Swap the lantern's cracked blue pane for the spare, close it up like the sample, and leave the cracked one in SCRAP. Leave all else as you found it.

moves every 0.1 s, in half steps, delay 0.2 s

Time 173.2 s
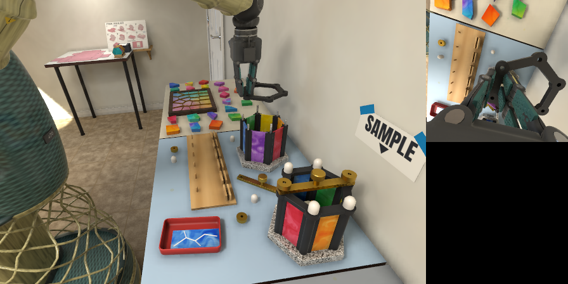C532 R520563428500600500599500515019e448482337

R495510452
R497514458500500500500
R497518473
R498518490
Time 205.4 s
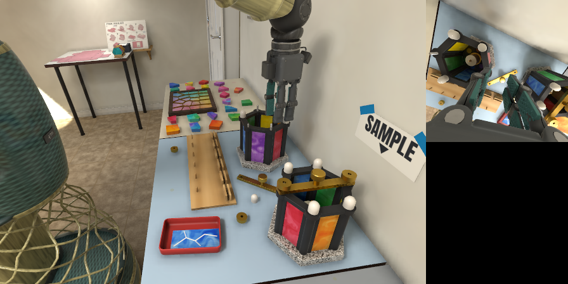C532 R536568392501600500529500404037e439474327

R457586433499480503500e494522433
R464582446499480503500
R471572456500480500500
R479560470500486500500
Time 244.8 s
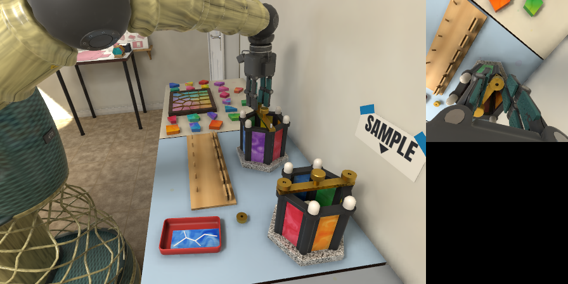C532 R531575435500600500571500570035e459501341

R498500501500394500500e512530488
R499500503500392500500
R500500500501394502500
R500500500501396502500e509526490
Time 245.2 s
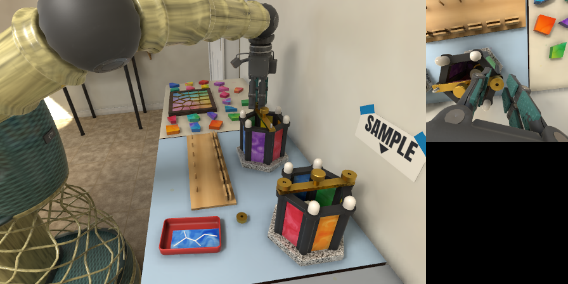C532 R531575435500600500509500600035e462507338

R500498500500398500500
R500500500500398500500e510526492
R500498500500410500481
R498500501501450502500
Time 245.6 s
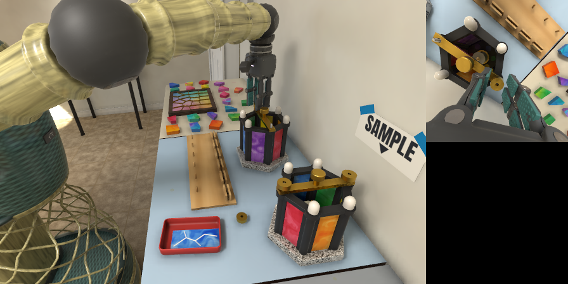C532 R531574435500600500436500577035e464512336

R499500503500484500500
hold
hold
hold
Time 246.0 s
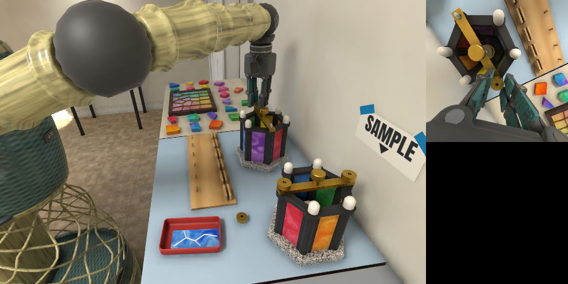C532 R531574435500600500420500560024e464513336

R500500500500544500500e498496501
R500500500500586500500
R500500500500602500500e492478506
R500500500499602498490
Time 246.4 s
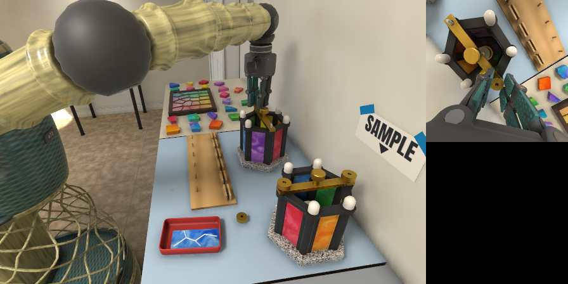C532 R531574435500600500443500582023e464512336

R500500500499604498500e492476508
R500502500500606500500
R500502500500606500500e489472511
R500502500497606499500e490476513
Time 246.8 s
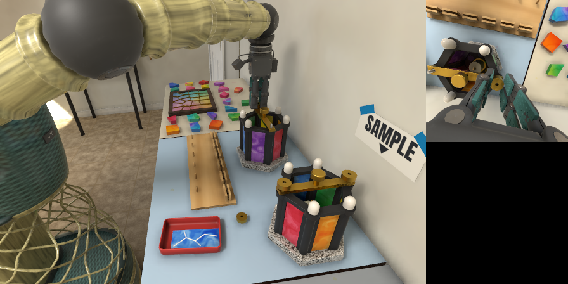C532 R531574435500600500518500598023e462506338

R500502500497608499500
R500502500500608500500
R500502500500608500500e487470516
R500502500497606499500
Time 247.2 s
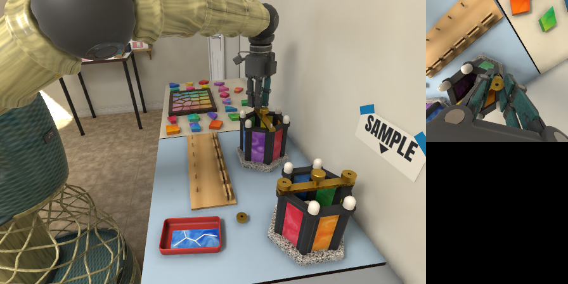C532 R531574435500600501584500555023e459500341

R500502500497606499500e487472521
R500502500497608499500
R500502500500608500500
R500502500499608498500e482466525
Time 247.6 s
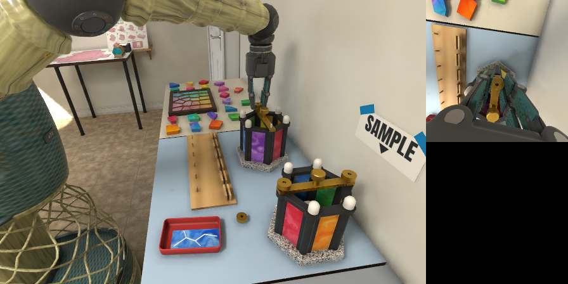C532 R531575435500600500597500478023e456494345

R500502500497610499500
R500502500497612499500e481468532
R500502500497612499500
R500502500499612498500
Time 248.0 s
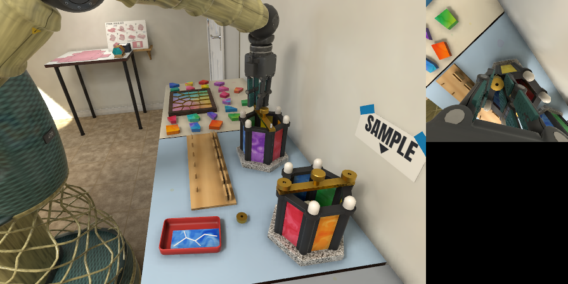C532 R531575435500600500549500413023e452486351

R500502500497612499500e476466540
R500502500498612501500
R500502500498614501500
R500502500497616499500e472472553
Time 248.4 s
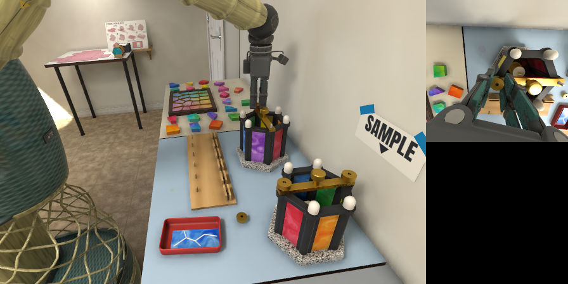C532 R531575435500600501468501405023e447479359

R500502500497618499500
R500502500497618499500
R500502500497618499500e469478561
R500502500497618499500
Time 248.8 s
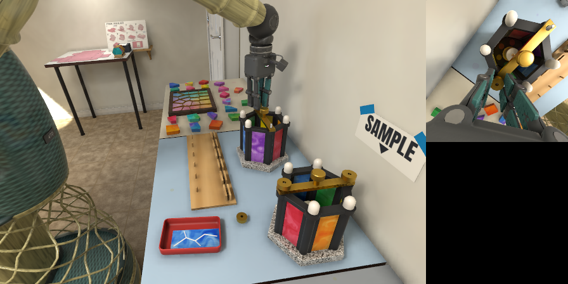C532 R531575436500600501406500465023e440473371

R500502500499618498500
R500502500497618499500e469488567
R500502500497618499500
R500502500497606499512
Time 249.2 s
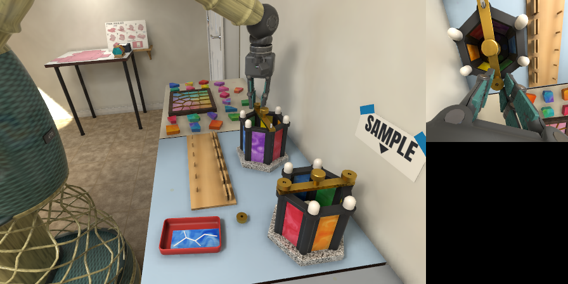C532 R531575436500600501414499551023e434469384

R500502500497562499500
R498500501499522498500
hold
R500498500
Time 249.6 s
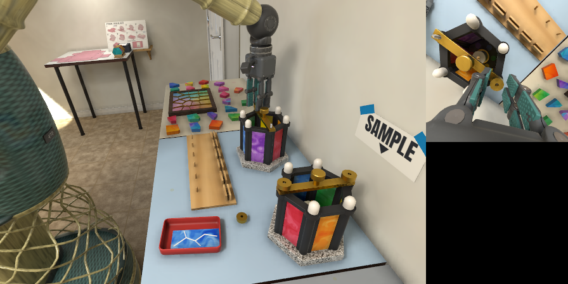C532 R531576436500600500450500586035e430469393

hold
hold
hold
R498498501500490500500
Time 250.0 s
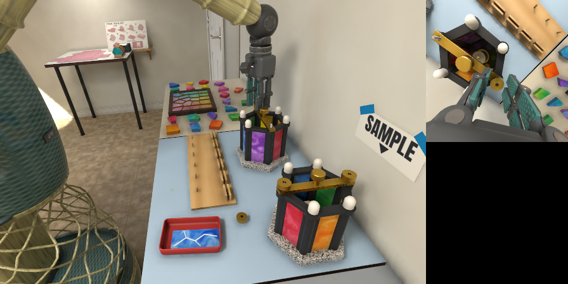C532 R531576436500600500450500586035e430469393

R498500501498450501500
R500500500498406501500e526504444
R501500497501386502500
R501500497501384502500
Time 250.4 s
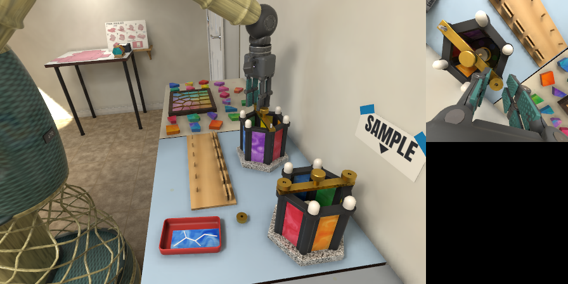C532 R531575436500600499422501563035e432469388

R498500501501382502500e532514432
R499500503501382502500
R502500499501382502500e532522437
R500500500501382502500
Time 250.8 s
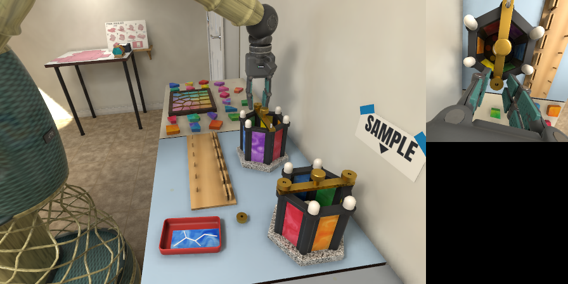C532 R531575436500600500402500479035e439472373

R498500501501382502500e530528442
R498500501500384500500
R500500500501386502500e529534449
R500500500501386502500
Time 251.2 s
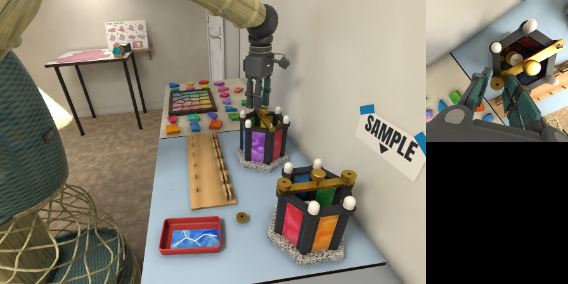C532 R531575435500600499455500411035e445478362

R500502500501388502500
R498500501501388502500e522534460
R499500503501388502500
R502500499502388499500e522536465
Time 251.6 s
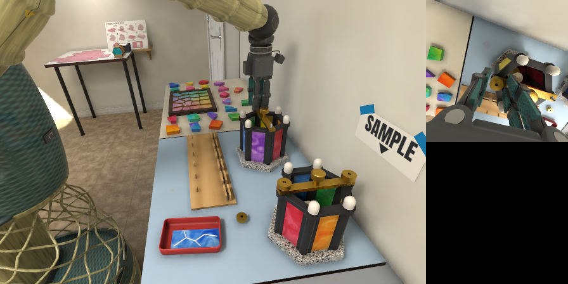C532 R531575435500600500547500412035e451485352

R500500500502390499500
R498500501500392500500e519536473
R499500503501394502500
R500500500501394502500
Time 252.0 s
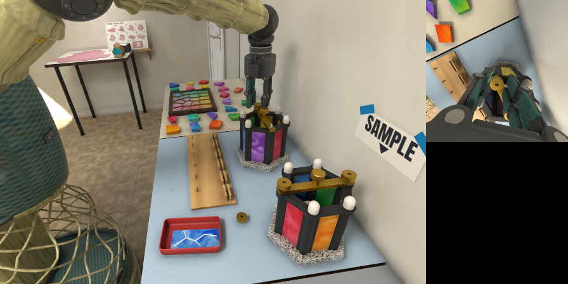C532 R531575435500600500597500475035e455492345

R500498500500392500500e516532480
R498500501500392500500
R501502502500394500500e515532485
R500500500500394500500
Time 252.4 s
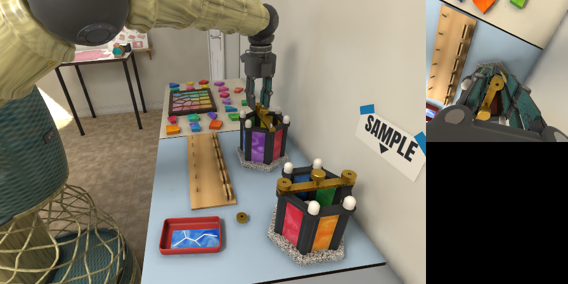C532 R531575435500600500590500544035e459499341

R500498500500392500500e514530486
R498500501501392502500
R500502500501394502500e511530489
R500500500500394500500
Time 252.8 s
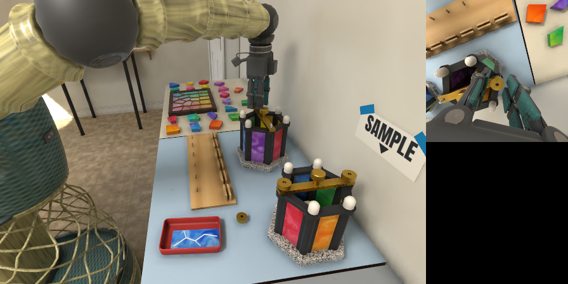C532 R531575435500600500530500595035e461506338

R498498501500396500500e510526492
R498498501500398500500
R500502500501398502500e508524494
R500500500501408502485
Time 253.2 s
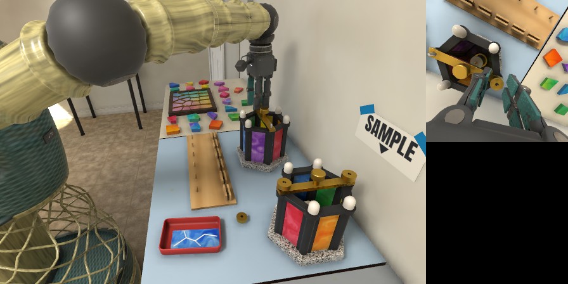C532 R531575435500600500454500589035e463511336

R500500500500446500500
R499498503500480500500
Re502506499
R500498500500500500495
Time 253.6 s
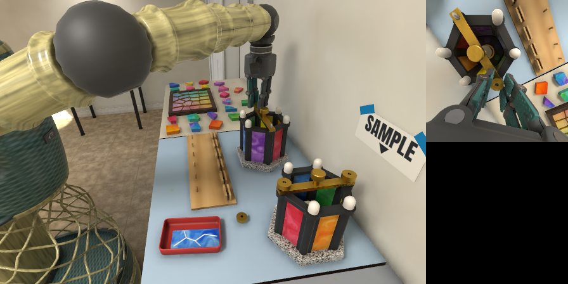C532 R531575435500600500420500560023e464514336

hold
hold
hold
R500498500499544498500
R500498500499588498500e493480505
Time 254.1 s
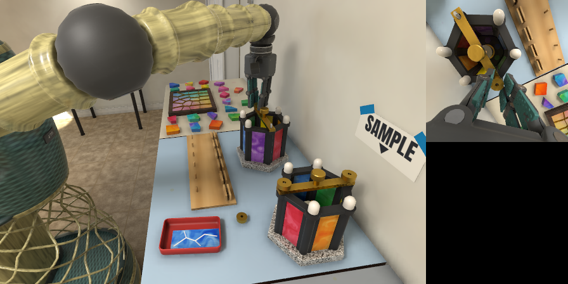C532 R531575435500600500420500561022e464514336

R500500500499604498500
R500500500499604498500e492476508
R500500500497606499500
R500500500497606499500e491476510
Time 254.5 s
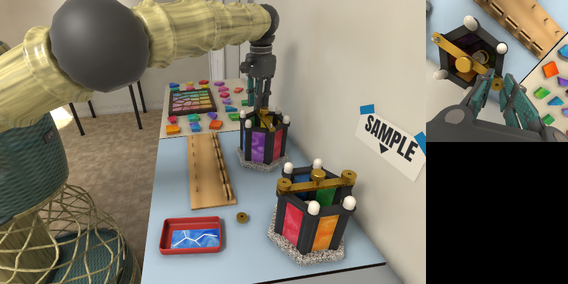C532 R531575435500600500479500598022e463510337

R500500500497604499500
R500500500499604498500
R500500500499604498500e488470514
R500500500497604499500
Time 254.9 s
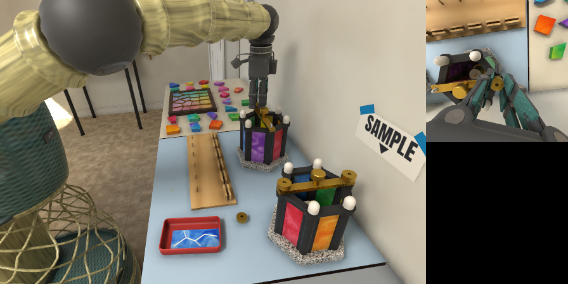C532 R531575435500600500547500588022e461504339

R500500500498606501500e489474515
R500500500500608500500
R500500500500608500500e486470519
R500500500497608499500
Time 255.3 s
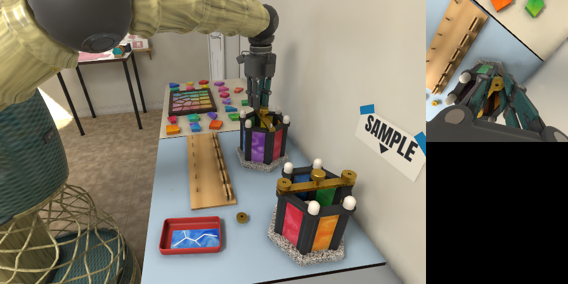C532 R531575435500600500596500529022e458498342

R500500500497610499500e484468524
R500500500497610499500
R500502500500610500500
R500502500499610498500e480466530
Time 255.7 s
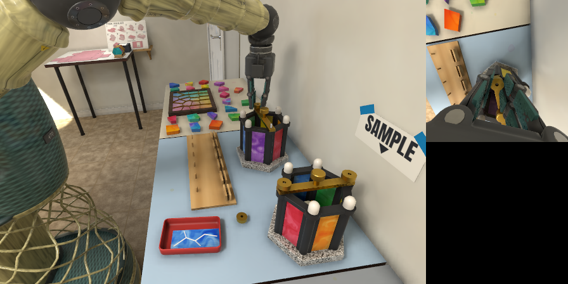C532 R531575435500600500586500449022e455491347

R498502501497610499500
R500502500498610501500e478468535
R498502501497612499500
R498502501497614499500e475466543
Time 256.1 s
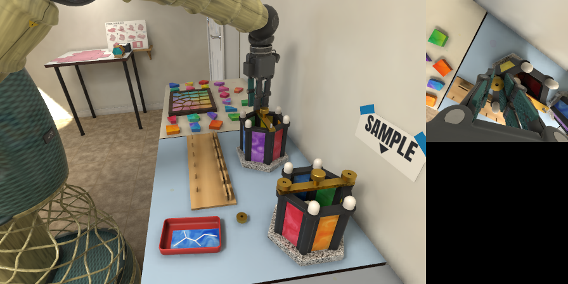C532 R531575435500600501511501401022e450483354

R498502501497614499500
R500502500498614501500
R500502500498616501500e472474553
R498502501497616499500
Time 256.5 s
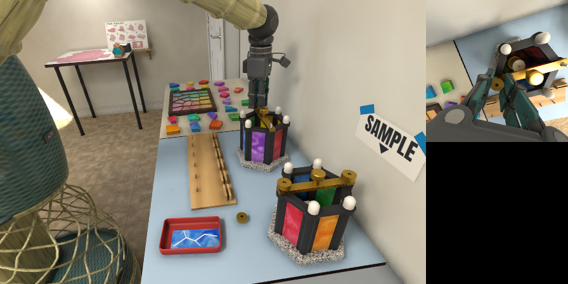C532 R531575435500600501440500420022e444476364

R498502501497614499490e470478558
R498502501497612499500
R500502500500606500500
R500502500500592500500e476490551
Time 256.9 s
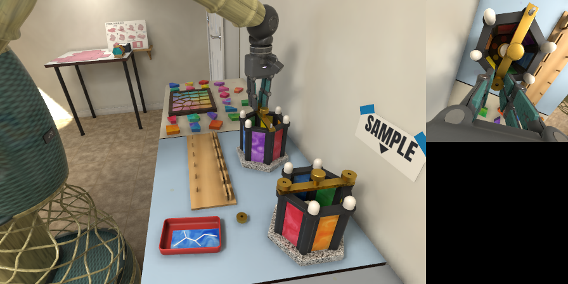C532 R531575436500600500400500494022e438471376

R500500500497576499500
R500500500497550499500
R500500500497522499500
R500500500500508500500
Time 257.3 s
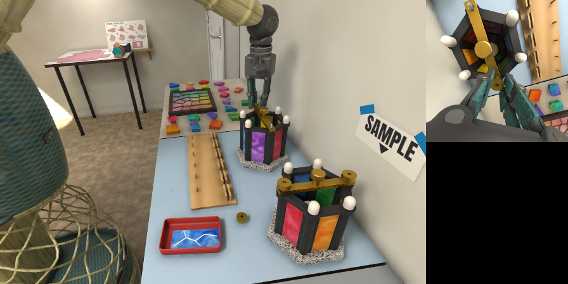C532 R531576436500600500415500553022e433469385

hold
R500500500500502500505
R500500500500516500500e499500503
R500500500500538500500
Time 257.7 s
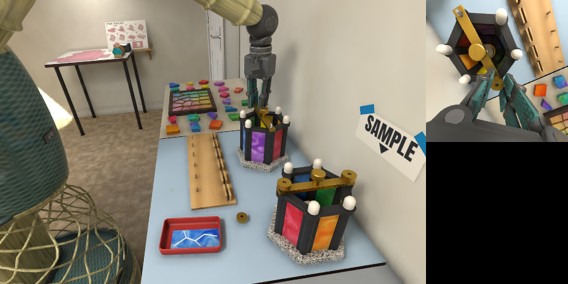C532 R531576436500600500418500558022e433469386

R500500500500538500500
R500500500500520500500
R500500500499508498500
hold
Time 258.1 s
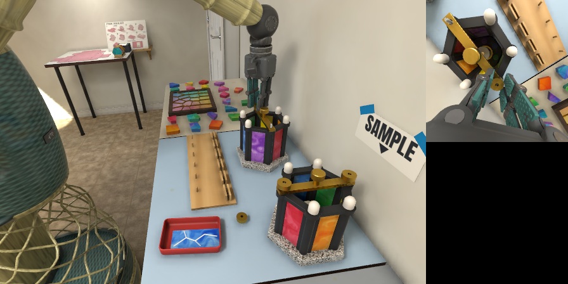C532 R531576436500600500431500572023e432469388

R500500500500504500513
hold
hold
hold
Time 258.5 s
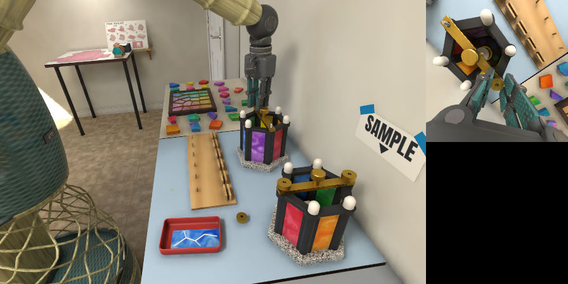C532 R531576436500600500432500574037e432469389

hold
hold
R500484500
R499468498500498500500
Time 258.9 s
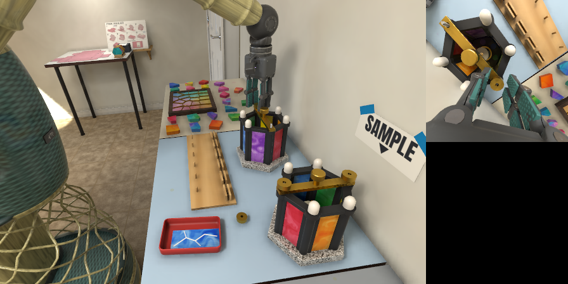C532 R531576436500600500433500574036e432469389

R498458494500492500500
R495458489500486500500e492484480
R496468484500486500500e494484474
R493480477500484500500e495484472
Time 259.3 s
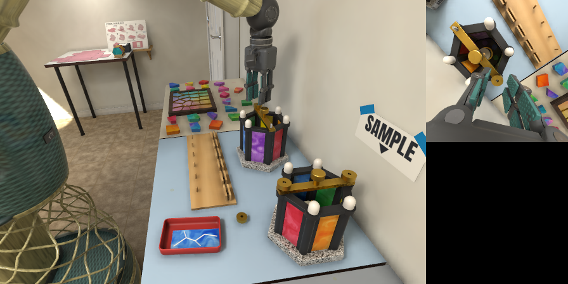C532 R531567434500600500428500569036e430466386

R492484464498468501500e497482458
R488484451500448500500e499480435
R482488432501420502500e502480406
R479492418501400502500e505486383
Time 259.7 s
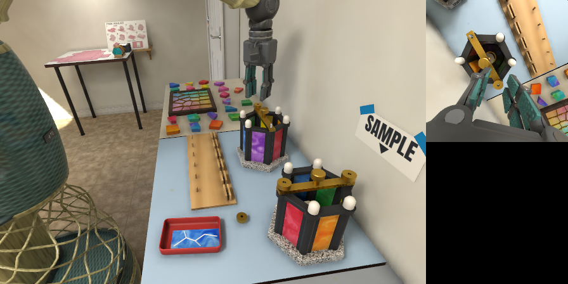C532 R529563425500600500410500544036e429462377

R481496417501404502500e504492381
R481502419500416500500e502498391
R482508425500426500500e501502400
R481514428498430501500e502508406
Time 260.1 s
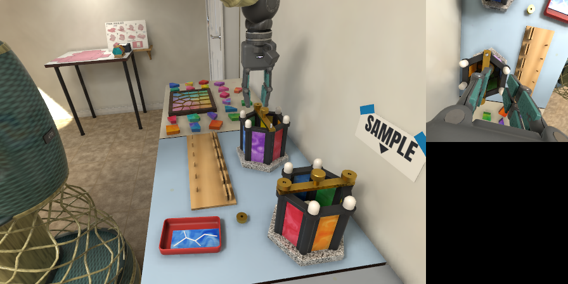C532 R524563407501600500403501476036e429460352

R481522423499424503500
R480530422501416502500
R481540417501408502500e506534389
R479548420498404501500e508544388
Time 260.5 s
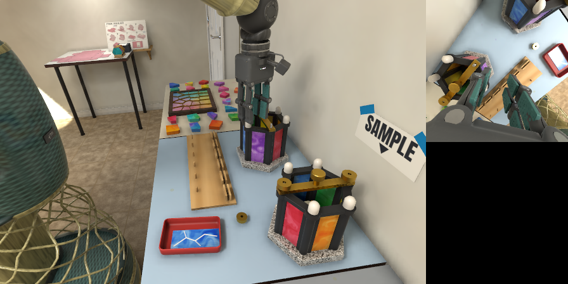C532 R521568392500600500427500432036e429463330

R482552425498410501500e507548397
R483550433501418502500e505548409
R484548442501426502500e503546423
R487544449500432500500e500542433
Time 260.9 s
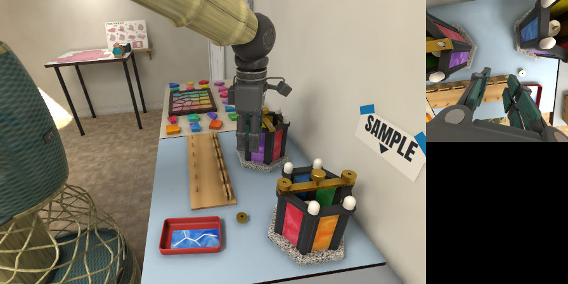C532 R516580374500600500493500400036e431473307

R486544452500428500500e501546435
R486546452500420500500e501550435
R487550449500414500500e501556435
R488554451500414500500e500556437
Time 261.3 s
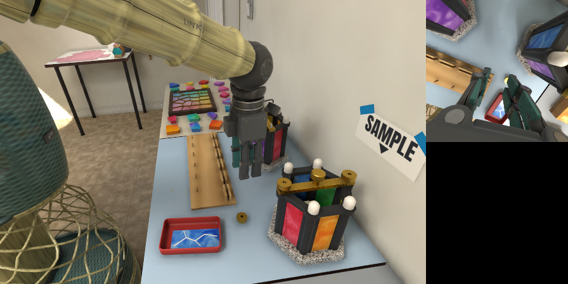C532 R514588364500600500541500409036e431483292

R488548462498440501500e499542455
R491536473498472501500
R494524485500490500500
R496518491500494500500
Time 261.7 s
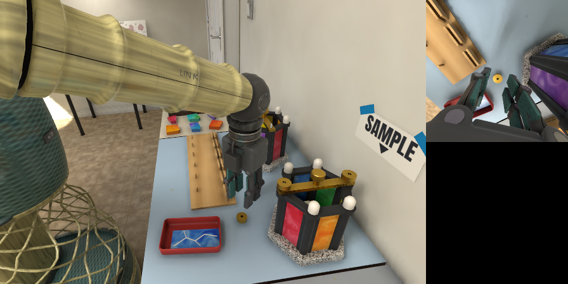C532 R512599355500600500577500436036e431492282

R499520492500492500500
R500524494500492500500
R498522496500492500500
R498516501500494500500
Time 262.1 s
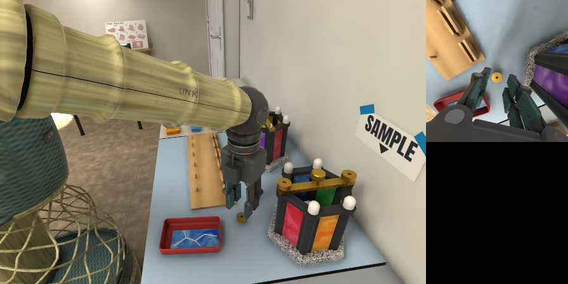C532 R511604353500600500580500440036e431495280

R498508501
hold
R500500500
hold
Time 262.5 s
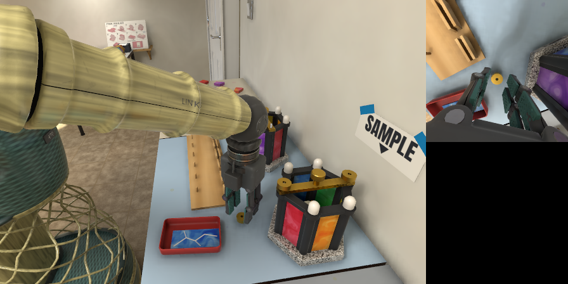C532 R511606353500600500582500442036e432496280

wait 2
R500510500
R500522500
R500528500e509514501
R498524501e508514499
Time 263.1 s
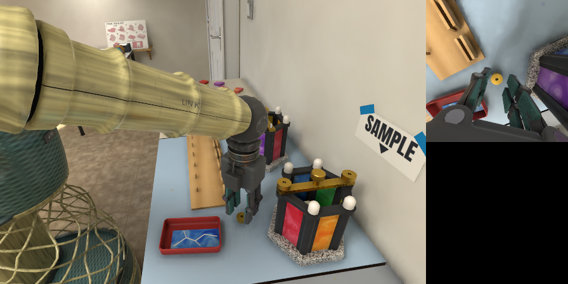C532 R511608353500600500582500442036e433496281

R498512501
hold
hold
R500500500500500500479
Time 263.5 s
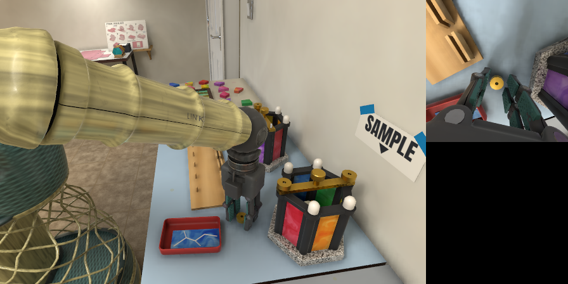C532 R511612353500600500582500442036e434498281

hold
hold
R499500503
hold
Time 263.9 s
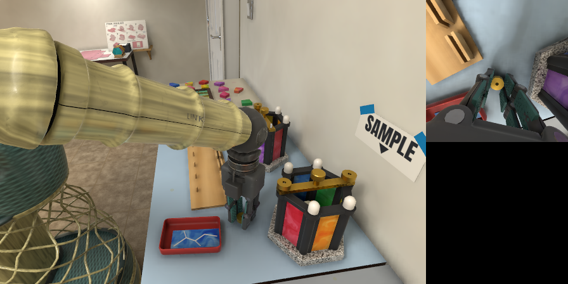C532 R511612353500600500582500442023e434498281

hold
R500500500500500500490
hold
hold
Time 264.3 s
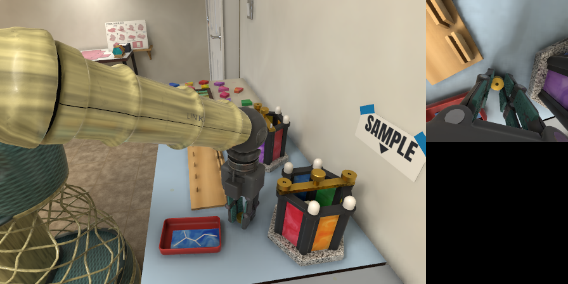C532 R511612353500600500582500442022e434498281

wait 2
R501490502500496500500
R501480502500492500500
R500468504500486500500
R501462508500482500500
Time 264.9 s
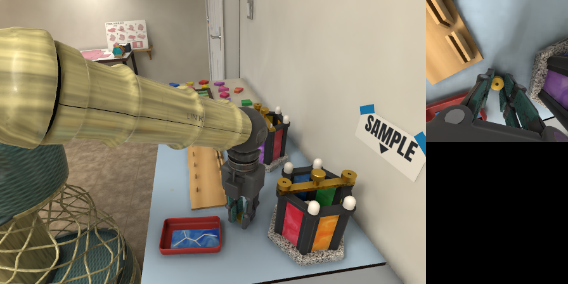C532 R512611353500600500583500444022e433498280

R505462511500480500500
R507466512498482501500e499496503
R505474513500488500500
R505478513500490500500
